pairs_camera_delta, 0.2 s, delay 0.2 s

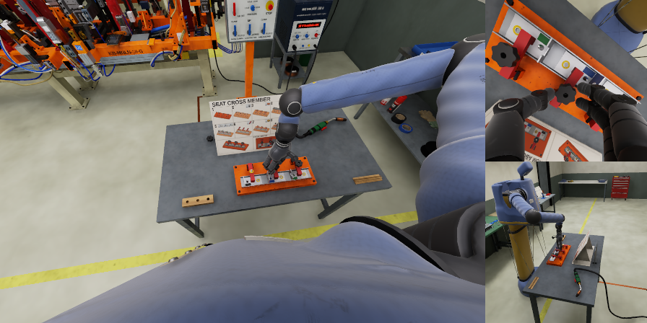R 162 18 858, 0 53 85, -77 54 -34, 38, tips 0 -31 177, 15 29 178, -15 29 178. Base. Head -8 58. Camera 844, 0 -53 -85

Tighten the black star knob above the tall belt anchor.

position x=+0 y=-1 z=+0 rotation rx=-0.1 ry=-24.0 rz=-38.6 grip=+1 thumb thumb_x=+0 thumb_y=+0 thumb_z=+0 index index_x=+0 index_y=-1 index_z=+0 middle middle_x=+0 middle_y=+0 middle_z=+0 | base forward=+0 left=+0 turn_left=+0.0
